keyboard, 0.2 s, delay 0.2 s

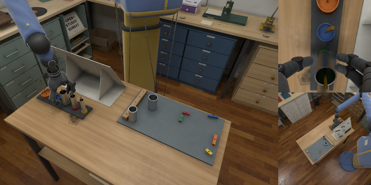R -400 791 762, 2 100 3, 45 -4 89, 55, tips 0 -40 164, 15 38 166, -15 38 166. Base. Camera 853, 2 70 72, 100 -3 0

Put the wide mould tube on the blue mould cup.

> r21 w1
